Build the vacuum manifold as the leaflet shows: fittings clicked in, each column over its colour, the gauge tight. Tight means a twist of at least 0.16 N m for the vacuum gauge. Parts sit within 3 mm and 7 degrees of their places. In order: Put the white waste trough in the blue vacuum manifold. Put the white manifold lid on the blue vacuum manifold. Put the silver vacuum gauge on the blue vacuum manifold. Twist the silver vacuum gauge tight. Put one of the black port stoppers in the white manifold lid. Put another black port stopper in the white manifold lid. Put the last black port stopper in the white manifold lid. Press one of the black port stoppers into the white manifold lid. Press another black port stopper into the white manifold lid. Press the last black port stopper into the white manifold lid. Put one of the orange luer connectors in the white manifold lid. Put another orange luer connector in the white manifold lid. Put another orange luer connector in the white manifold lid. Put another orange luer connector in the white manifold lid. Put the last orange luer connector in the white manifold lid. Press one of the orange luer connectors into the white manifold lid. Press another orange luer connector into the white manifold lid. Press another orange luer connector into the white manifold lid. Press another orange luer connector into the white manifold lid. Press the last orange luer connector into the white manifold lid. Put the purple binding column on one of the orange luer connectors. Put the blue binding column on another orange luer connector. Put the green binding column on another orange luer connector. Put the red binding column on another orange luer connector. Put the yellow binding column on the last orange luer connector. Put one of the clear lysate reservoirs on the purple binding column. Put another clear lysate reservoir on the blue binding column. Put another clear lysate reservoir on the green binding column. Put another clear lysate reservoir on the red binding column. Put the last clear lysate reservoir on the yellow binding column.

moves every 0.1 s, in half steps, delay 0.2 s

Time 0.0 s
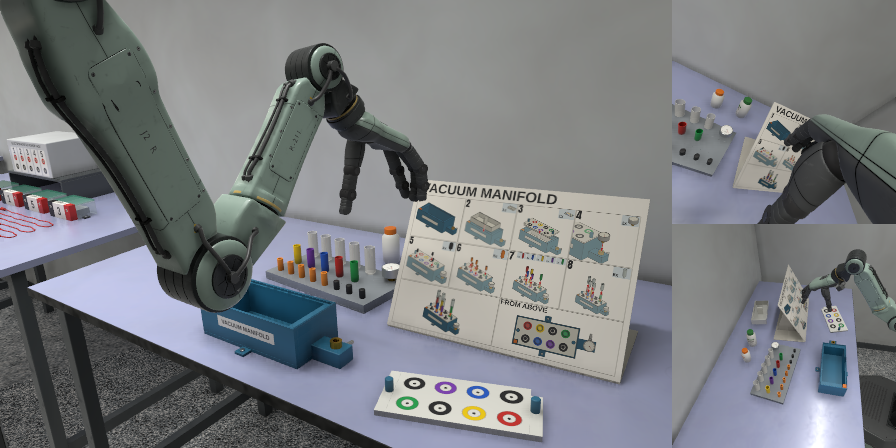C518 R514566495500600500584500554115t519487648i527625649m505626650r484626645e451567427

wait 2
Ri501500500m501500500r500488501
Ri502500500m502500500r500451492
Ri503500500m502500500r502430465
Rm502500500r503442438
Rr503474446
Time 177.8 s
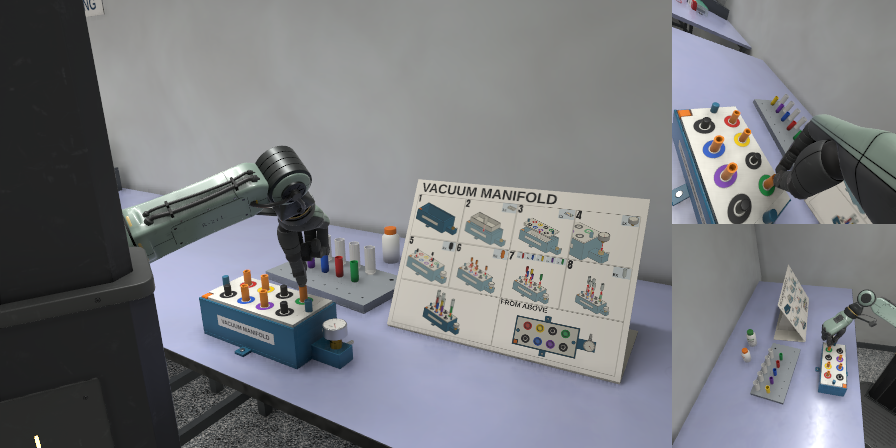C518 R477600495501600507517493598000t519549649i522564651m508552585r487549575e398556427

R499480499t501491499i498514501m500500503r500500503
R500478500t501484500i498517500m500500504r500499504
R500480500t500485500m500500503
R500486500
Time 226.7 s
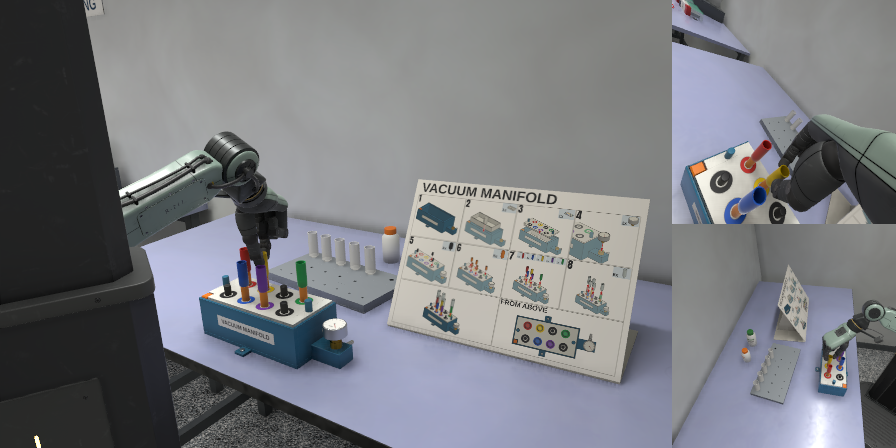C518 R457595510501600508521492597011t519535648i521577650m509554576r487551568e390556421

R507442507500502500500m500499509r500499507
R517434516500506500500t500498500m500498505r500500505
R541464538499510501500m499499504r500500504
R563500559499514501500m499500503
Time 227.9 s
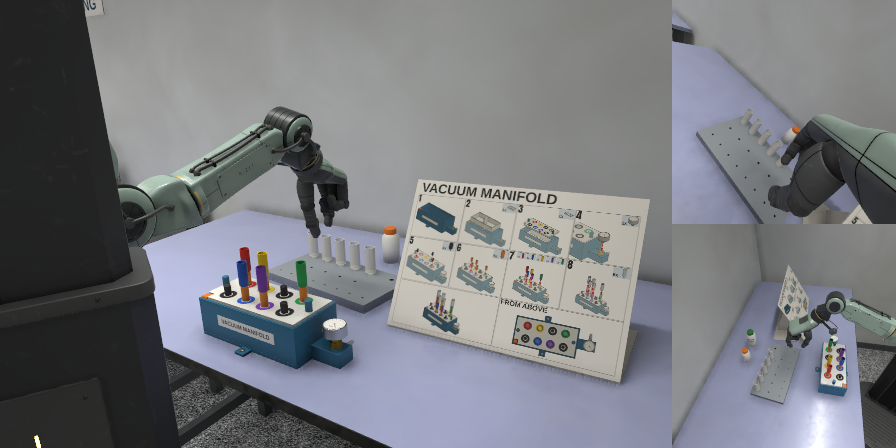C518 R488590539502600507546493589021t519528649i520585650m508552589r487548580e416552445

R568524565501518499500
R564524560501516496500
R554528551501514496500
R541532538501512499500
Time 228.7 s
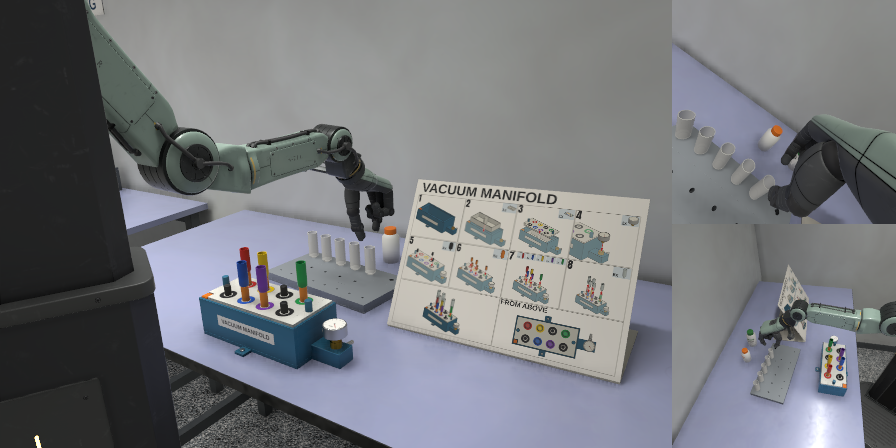C518 R512604561503600505564494577021t519528649i520585650m508552589r487548580e436538469

R499510499
hold
hold
R500500500
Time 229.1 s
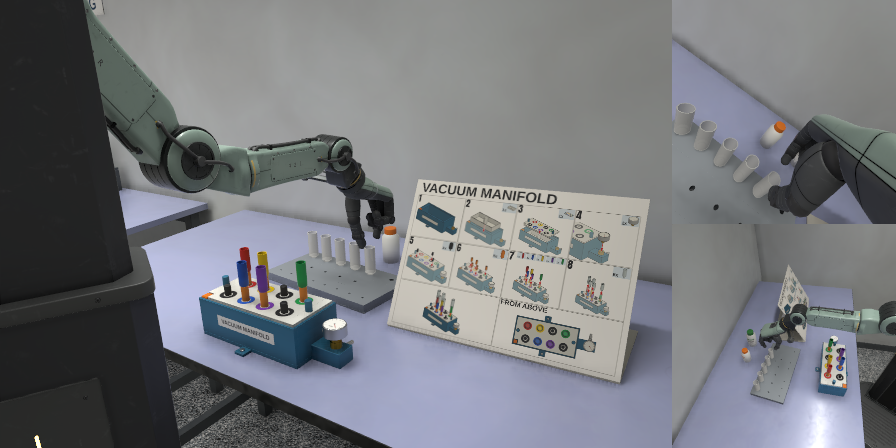C518 R512606561504600506564493577021t519528649i520585650m508552589r487548580e436538469

R500502500500502500500
R500514500499502499500
R500526500
R500530500
R500528500
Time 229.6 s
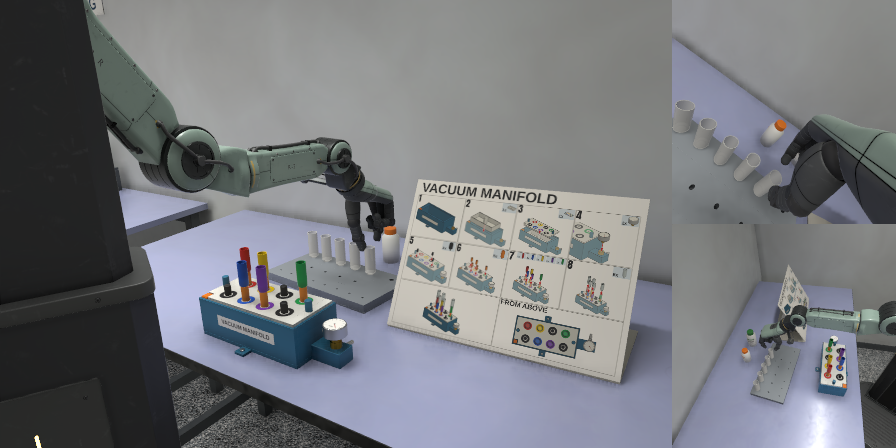C518 R512609561505600505565493576021t519528649i520585650m508552589r487548580e436537470

R499522499
R499514499
R500508500
R500502500
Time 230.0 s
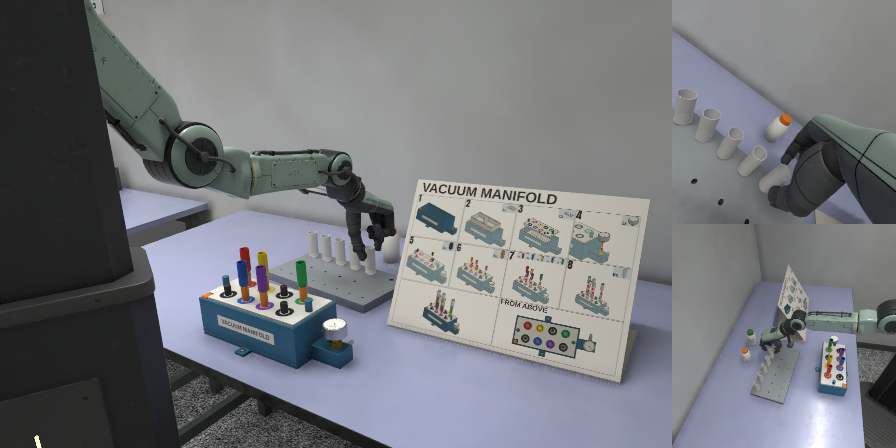C518 R512614561505600505565493576021t519528649i520585650m508552589r487548580e437536471

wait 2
Rt500501500
Rt500505500i500496500
R500500500t501508500i501492500
Rt500504500i501490500
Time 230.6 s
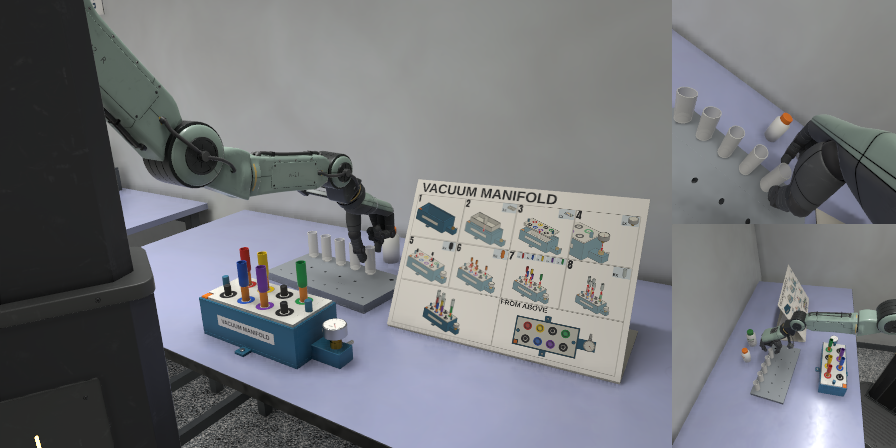C518 R512615561505600505565493576021t519528649i520585650m508552589r487548580e437536471

Rt500504500i500496500
Rt500503500i500496500
Ri500501500
Rt500502499i500496499
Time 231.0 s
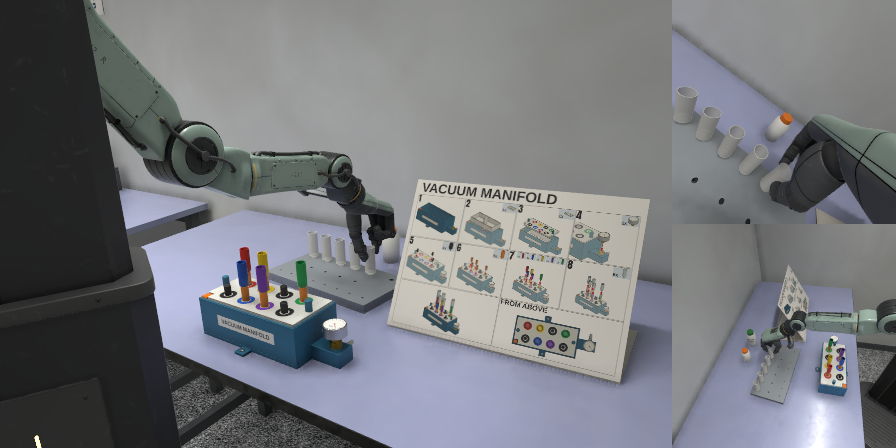C518 R512615561505600505565493576011t519534649i521577650m508552589r487548580e437536471

Rt501508497i502490497m500500497r500500497
Rt501514496i503483495m500500496r500500496
Rt501516496m500500496
Rt501516496i502484495m500500496r500500497
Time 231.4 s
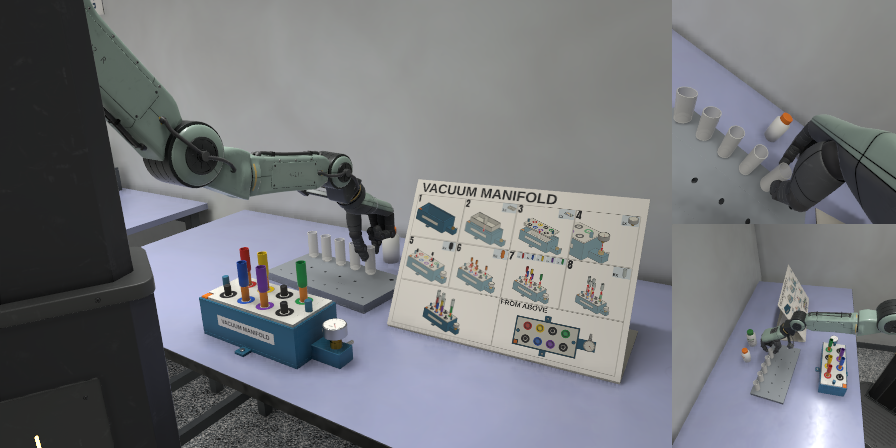C518 R512615561505600505565493576009t520536648i521575650m508552588r487549578e437536471

Rm500500496r500500497
Rm500500496r500500497
Rm500500496r500501497
R500496500m500500496r500501497
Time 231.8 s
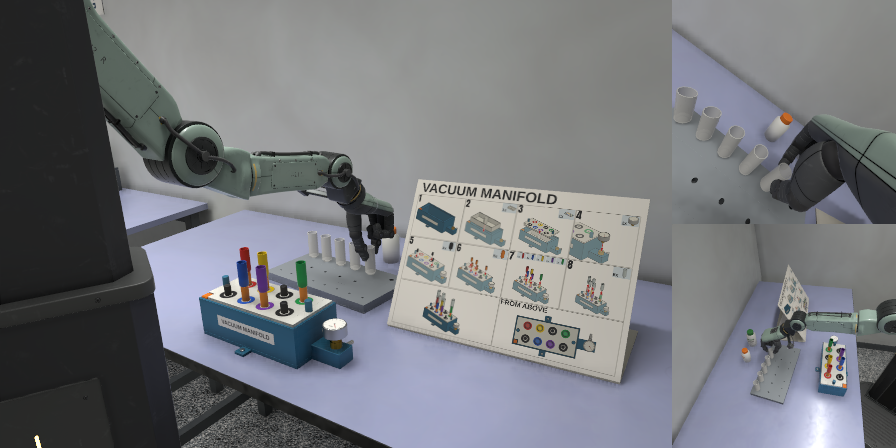C518 R512615561505600505565493576008t520536648i521574649m508552583r487549574e437536471

R500480500
R497460497m500501497r500501497
R487448485500498500500
R478446471500496500500
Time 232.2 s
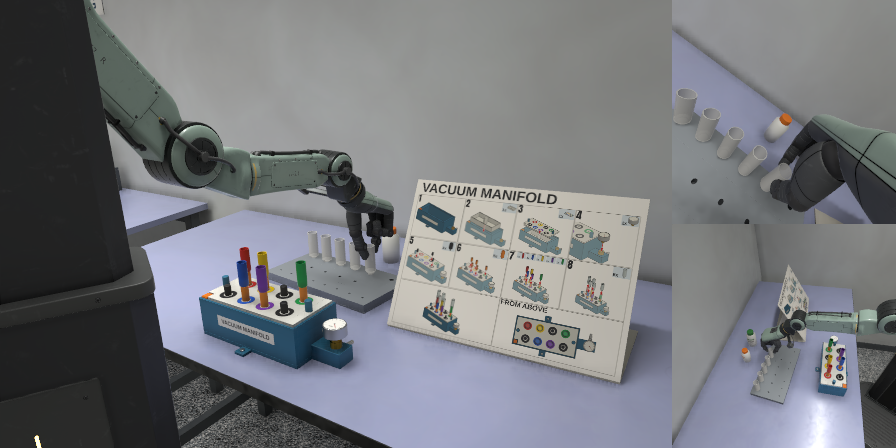C518 R512612561505600505565493576008t520536648i521574649m508552578r487550570e436537470

R469448460500492500500m500501499r500502498
R460454449500490500500
R456458439499488501500
R448458429499486501500
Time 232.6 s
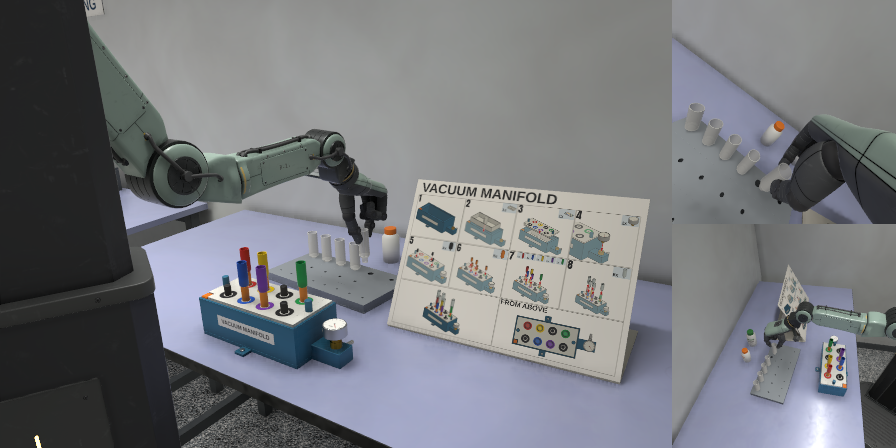C518 R507601556505600506562492578009t520536648i521574649m508554576r487551568e431543463

R440458424499484501500
R437460418499482501500
R438460417499482501500
R437462418499482501500
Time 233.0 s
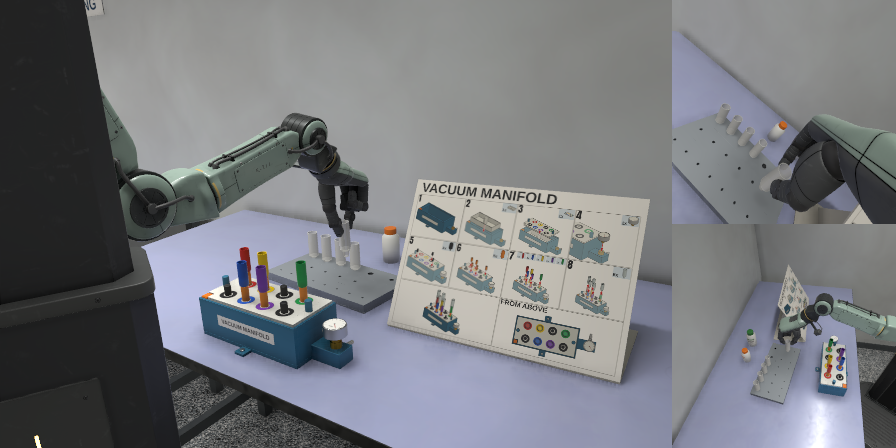C518 R494590539505600506552492585009t520536648i521574649m508554576r487552567e418552446

R437464418499484501500
R438464417497484503500
R437464418497482503500
R438466420497484503500
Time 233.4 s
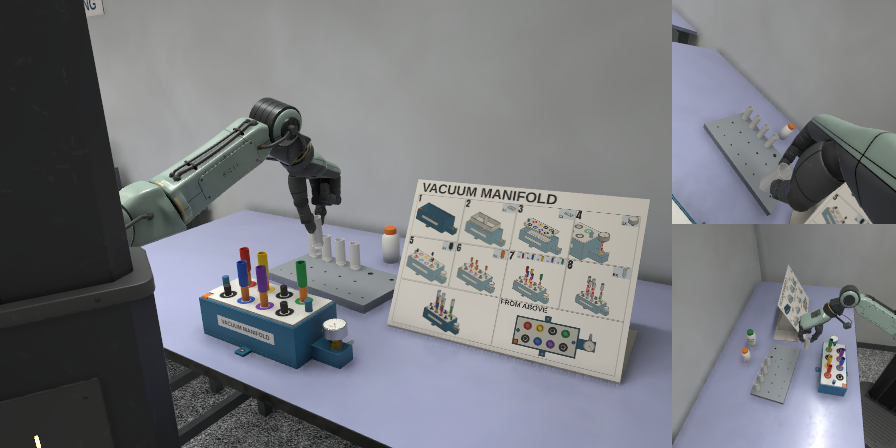C518 R480582521505600507541491591009t520536648i521574649m508554576r487552567e406555434

R441468422499484501500
R447474428499486501500
R454480438497488503500
R462488450497490503500
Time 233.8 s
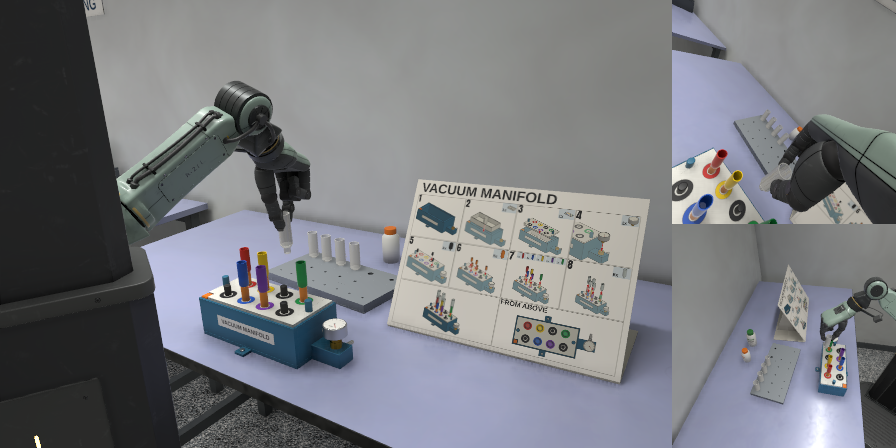C518 R467574503504600508530491595009t520536648i521574649m508554576r487552567e395556425

R471496461499492501500
R481504477
R493510490
R498510496
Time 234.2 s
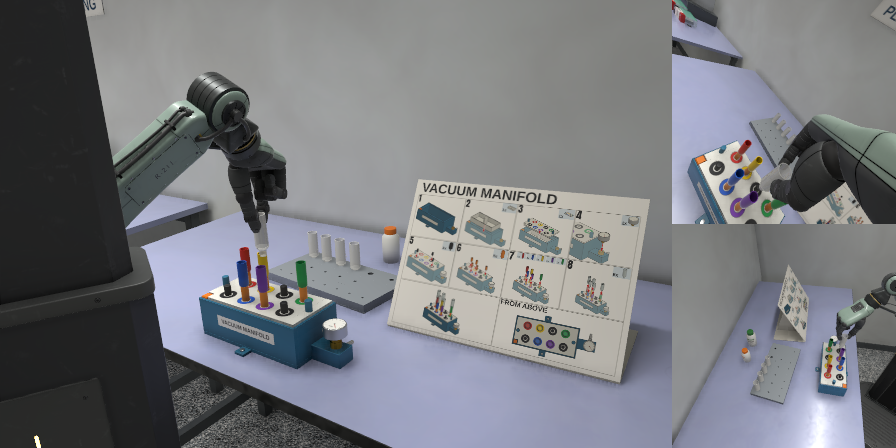C518 R459572493503600508524492597009t520536648i521574649m508554576r487552567e388556421

R500504500499500501500
hold
hold
R503504497496500502500
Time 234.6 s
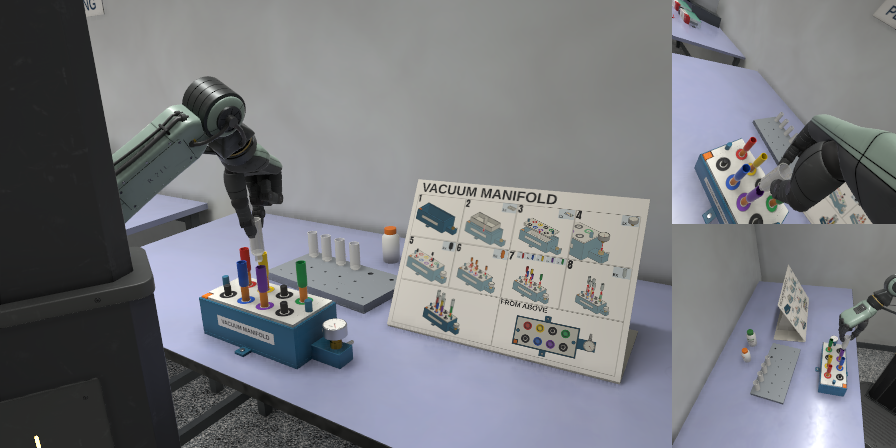C518 R459573492502600507524493597009t520536648i521574649m508554576r487552567e387556421

R506510497494500503500
R504510498
R501510499
R501510499
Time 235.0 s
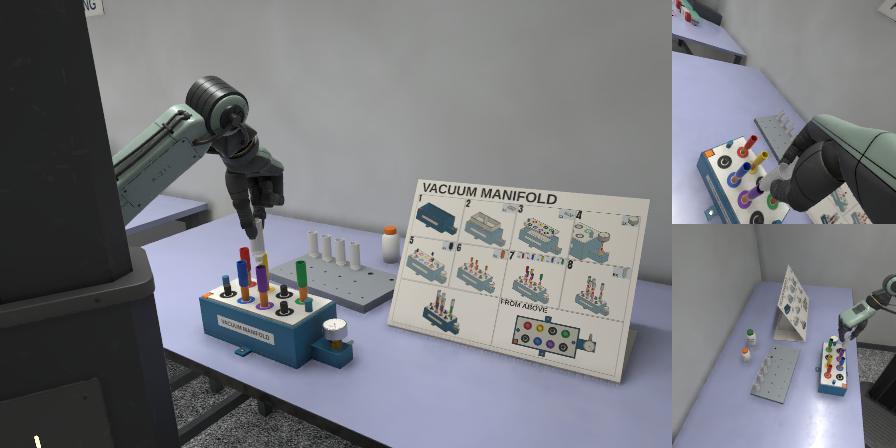C518 R459574492501600504524495597009t520536648i521574649m508554576r487552567e389556422

R500510500
R500510500
R500510500
R500510500
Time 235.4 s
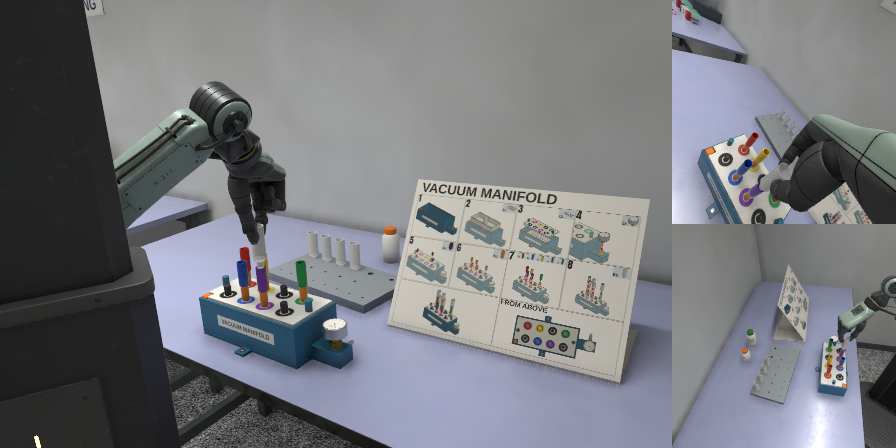C518 R459576492501600504524496597009t520536648i521574649m508554576r487552567e388556421

R499510499
R499508499
R500504500
R501502501t502516495
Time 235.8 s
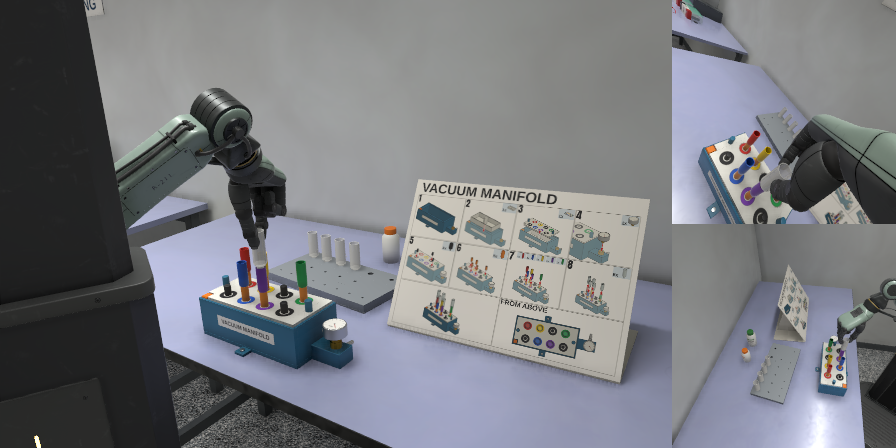C518 R459579492501600504524496597009t520536648i521574649m508554576r487552567e387556421

hold
hold
hold
Rt501508498i501492498
